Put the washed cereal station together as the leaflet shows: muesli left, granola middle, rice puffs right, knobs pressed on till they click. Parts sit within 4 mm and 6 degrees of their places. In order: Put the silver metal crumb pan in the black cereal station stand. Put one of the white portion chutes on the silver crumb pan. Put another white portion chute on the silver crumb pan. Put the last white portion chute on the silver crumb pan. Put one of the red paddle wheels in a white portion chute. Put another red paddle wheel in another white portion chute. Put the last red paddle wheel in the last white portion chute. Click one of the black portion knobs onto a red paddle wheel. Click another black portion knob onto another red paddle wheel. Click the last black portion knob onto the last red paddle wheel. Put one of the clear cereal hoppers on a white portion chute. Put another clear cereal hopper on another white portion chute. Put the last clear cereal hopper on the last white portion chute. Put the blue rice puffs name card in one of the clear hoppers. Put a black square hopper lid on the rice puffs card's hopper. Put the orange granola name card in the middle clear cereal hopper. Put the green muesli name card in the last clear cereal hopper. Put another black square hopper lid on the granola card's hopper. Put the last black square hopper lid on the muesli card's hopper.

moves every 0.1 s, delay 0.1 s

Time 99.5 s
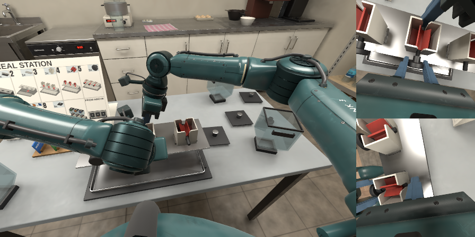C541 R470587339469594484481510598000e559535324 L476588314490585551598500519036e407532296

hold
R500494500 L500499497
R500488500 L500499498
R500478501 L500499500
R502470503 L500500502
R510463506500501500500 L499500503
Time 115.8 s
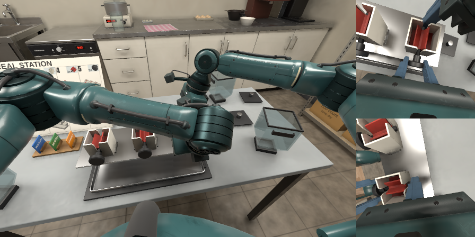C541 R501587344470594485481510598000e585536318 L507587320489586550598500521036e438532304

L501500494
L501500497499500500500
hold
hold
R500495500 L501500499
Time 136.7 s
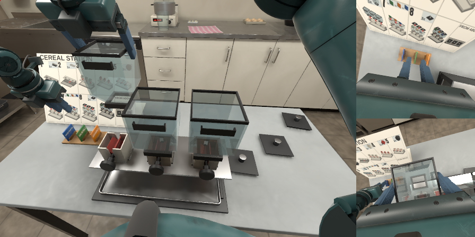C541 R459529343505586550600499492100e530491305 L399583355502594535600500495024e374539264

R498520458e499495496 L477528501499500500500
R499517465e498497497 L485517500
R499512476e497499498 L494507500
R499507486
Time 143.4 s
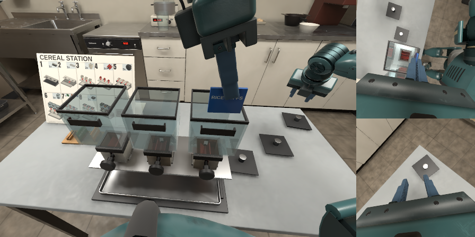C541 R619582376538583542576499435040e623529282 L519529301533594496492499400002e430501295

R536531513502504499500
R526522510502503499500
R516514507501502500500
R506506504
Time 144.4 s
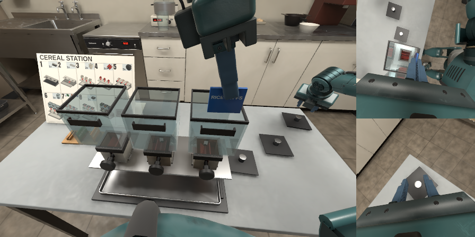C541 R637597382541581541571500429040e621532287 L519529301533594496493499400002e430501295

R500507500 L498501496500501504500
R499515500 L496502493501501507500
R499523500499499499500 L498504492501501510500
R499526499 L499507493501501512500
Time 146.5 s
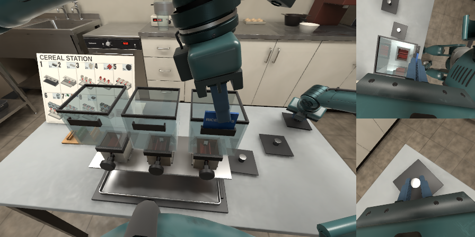C541 R637612382542581541571498430022e618536291 L518539299531595496491499400002e428505296

R493481497498498500500 L500499500
R484474493497496500500 L500498500
R473466488494492501500 L500496499
R463462483492489501500 L499493500
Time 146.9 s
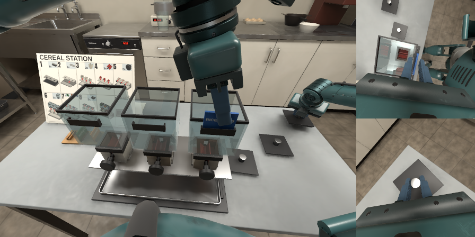C541 R634605380541582540573497432022e620534288 L518539299531595496491499400017e428505296

R453461478490486502500 L496486501500499501500
R447462475489484502500 L492480504500497501506
R444461474489482502500 L482479510500494501500
R444461473489482503500 L469483517500491502500
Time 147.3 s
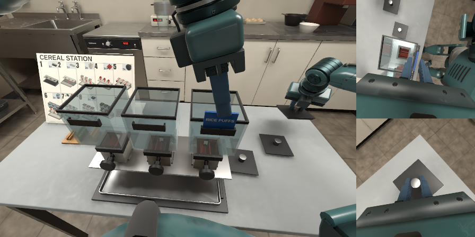C541 R615589372532588535585490448022e623532282 L516533300530595496493499400023e428503295

R444461473489482503500e498487502 L456489524499487503500e468496489
R443461474490482504500e495485506 L446495529499483503500e462499487
R444461474491481504500e493484509 L440499531499482503500e460504486
R444462473491481504500 L439500532500482503500e462506485
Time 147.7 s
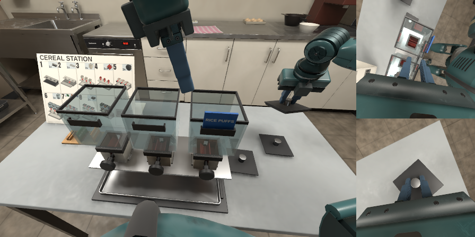C541 R592573361520594529596488473022e623527282 L499528309527596501511498401023e416501291

R443461473492481504500 L439500533500481503500e466506484
R445462474493481505500 L439500532500481503500e470506484
R450465476494483505500 L438500532500481503500e474505484
R457470480495485505500 L439499533501481502500
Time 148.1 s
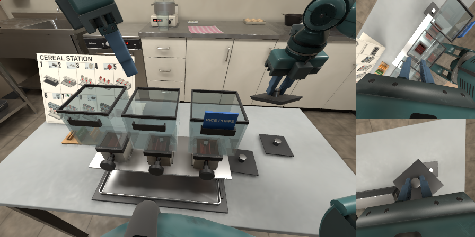C541 R570557350507597522600492501022e619520287 L473528323522597507538498407023e401504284

R468478485496489503500 L439499533501481502500
R480486491497493502500 L440500532501481502500
R490493496 L442504531501481501500
L447510528502481501500e487506491
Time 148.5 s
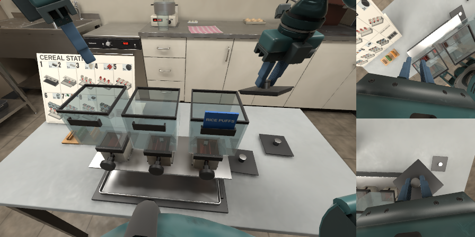C541 R556547343500599517598497518022e615514291 L448528336517598514562500421023e392507279

L455523524502481501500e486510491
R500500500 L465536519503481501500e485515492
L475550513503482500500e482522490
L482560510503481499500
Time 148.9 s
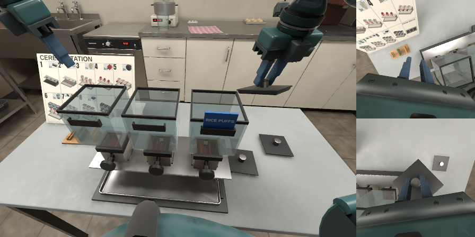C541 R555547343499599516598498518022e614514291 L428537347511597520581502441023e387512275

L485565508503481499500
L487566507503481499500
L487566507503482499500e489525492
L487565507504482498500e492523494
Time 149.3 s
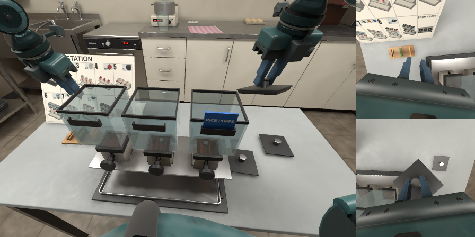C541 R555547343499599516598498518022e614514291 L421564350506596526594503466023e380523272

L488558506504484498500e494520495
L490549504503486498500
L492535504502490499500
L495522502501494499500
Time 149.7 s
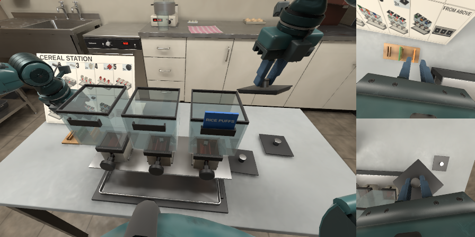C541 R555547343499599516598498518022e614514291 L416589353502595532599502489023e377532270

L498511501501497499500
hold
hold
hold
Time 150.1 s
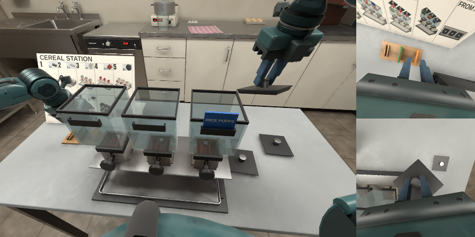C541 R555547343499599516598498518022e614514291 L415595353501594534600501495023e377535270

hold
L501506502
L502513504
L502520506
L502523506
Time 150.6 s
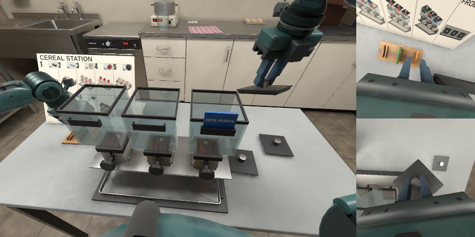C541 R555547343499599516598498518022e614514291 L416598354501594533600501495023e378536271

L501523504
L501518502500500500500
L500513500
L500508500
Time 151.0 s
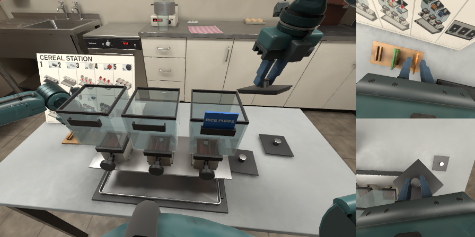C541 R555547343499599516598498518022e614514291 L416607356501594533600501495023e380540273

L500504500
hold
hold
L500500500500500500476
hold
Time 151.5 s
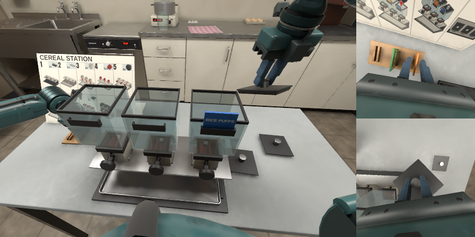C541 R555547343499599516598498518022e614514291 L416609356501594533600501495023e380541273

hold
hold
hold
hold
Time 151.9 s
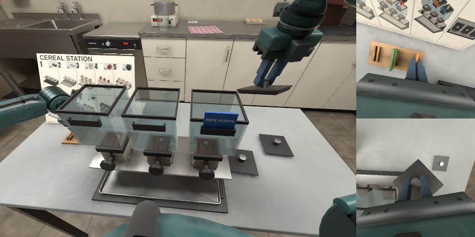C541 R555547343499599516598498518022e614514291 L416609356501594533600501495003e380541273

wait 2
L500495499
L500490499
L502479499499502500500
L504469498499504500500e499485500
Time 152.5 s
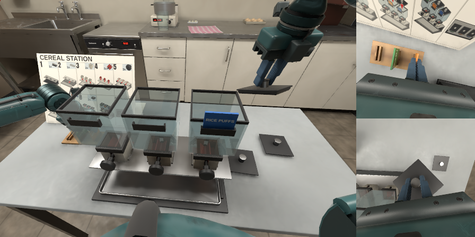C541 R555547343499599516598498518022e614514291 L416606355501594533600501495002e379540273

L507457496498508501500e500479500
L510447493497513502500e500476499
L513440491496518502500e502475500
L516435490496520502500
